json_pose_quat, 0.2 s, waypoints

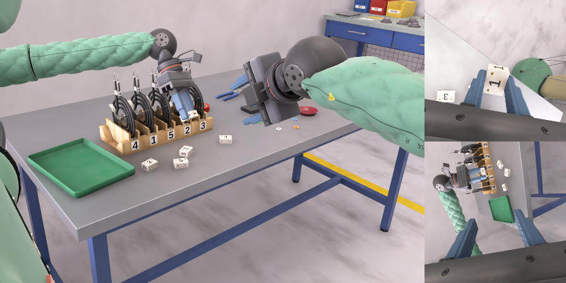R 555 215 326, 2 85 -53, 11 -53 -84, 58. L 613 561 168, 11 -57 -82, -85 -48 22, 29. Camera 139 -377 590, 46 78 -43, 87 -50 2
{"right": {"position": [0.555, 0.215, 0.326], "rotation": [0.481, -0.875, -0.041, -0.036], "gripper": 0.058}, "left": {"position": [0.613, 0.561, 0.168], "rotation": [0.234, 0.839, -0.451, 0.193], "gripper": 0.029}}

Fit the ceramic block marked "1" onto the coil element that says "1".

{"right": {"position": [0.561, 0.247, 0.308], "rotation": [0.555, -0.828, -0.058, -0.050]}, "left": {"position": [0.599, 0.534, 0.195], "rotation": [0.267, 0.793, -0.490, 0.243], "gripper": 0.000}}
